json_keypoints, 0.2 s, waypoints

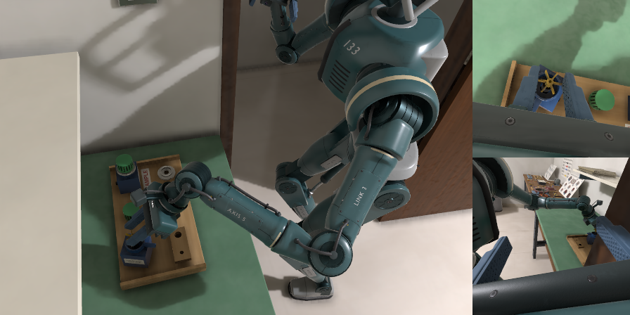R 291 -131 382, -3 100 -7, 93 5 35, 110. L 588 404 124, 66 21 -72, 30 -95 0, 31. Base. Camera 378 843 918, -1 -65 -76, -100 -4 5
{"right": {"points": [295.0, -250.5, 390.4, 230.7, -134.3, 358.8, 352.2, -127.4, 404.5]}, "left": {"points": [509.0, 378.4, 211.2, 595.4, 379.4, 124.2, 580.1, 427.9, 124.4]}, "base": [0.0, 0.0, 0.000]}

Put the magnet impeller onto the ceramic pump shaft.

{"left": {"points": [508.7, 379.0, 189.1, 591.0, 393.4, 102.3, 584.6, 413.9, 102.3]}, "base": [-0.1, -0.3, 0.000]}
